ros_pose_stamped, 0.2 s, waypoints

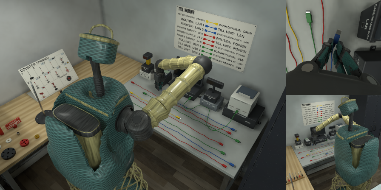R 753 73 70, 4 8 -100, 92 -39 0, 13. Base. Camera -584 -715 1314, 62 44 -65, 56 -83 -3
pose: {position: {x: 0.7531, y: 0.0728, z: 0.0696}, orientation: {x: -0.832, y: -0.553, z: -0.038, w: 0.022}}
gripper: {position: 0.0128}
base: {forward: 0.0000, left: 0.0000, turn_left: 0.000}

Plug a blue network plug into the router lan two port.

pose: {position: {x: 0.7532, y: 0.0941, z: 0.0724}, orientation: {x: -0.871, y: -0.490, z: -0.039, w: 0.020}}
gripper: {position: 0.0067}
base: {forward: 0.0001, left: 0.0000, turn_left: 0.001}
